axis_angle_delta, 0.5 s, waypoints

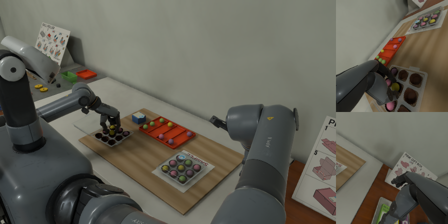R 481 -326 242, -1 0 -100, 99 -13 -1, 96, tips 17 -13 122, 29 106 123, 6 107 125, -18 107 121. L 480 376 46, -1 0 -100, -90 44 1, 10, tips 16 -26 124, 25 -62 126, 6 -44 72, -13 -40 64. Camera -87 -590 750, 60 63 -49, 72 -69 -1

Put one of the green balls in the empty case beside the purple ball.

right position: 0.0 0.0 0.0; rotation: -0.17 0.46 0.87 0.3
left position: 0.0 -0.1 0.1; rotation: -0.52 -0.85 -0.07 0.6; gripper: 1.8; thumb: 0.0 0.3 0.0; index: 0.0 -0.8 0.0; middle: 0.0 0.0 0.2; ring: 0.0 0.0 0.2
